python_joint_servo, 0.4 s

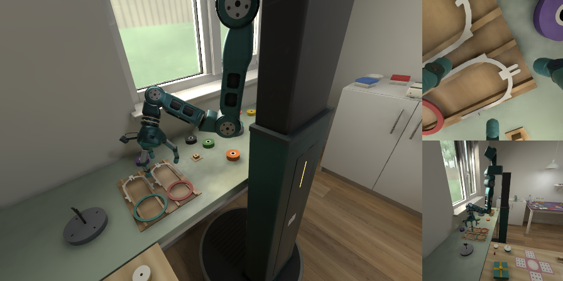R joints -45 0 122 39 -104 123, 242 258 44, 0 0 -100, 46 -89 0, 107, tips 0 -62 153, 54 31 152, -54 31 152. Torso joints 675. Base. Camera -331 447 481, 67 -52 -53, -65 -75 -8
arm.servo_j([-0.786, -0.002, 2.122, 0.681, -1.809, 2.152])
arm.gripper.move(0.107)
arm.move_thumb(0.000, -0.062, 0.153)
arm.move_index(0.054, 0.031, 0.152)
arm.move_middle(-0.054, 0.031, 0.152)
torso.move(0.675)
base.move(0.000, 0.000, 0.000)

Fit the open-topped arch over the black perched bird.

arm.servo_j([-0.783, -0.030, 2.061, 0.670, -1.742, 2.097])
arm.gripper.move(0.108)
arm.move_thumb(0.000, -0.063, 0.153)
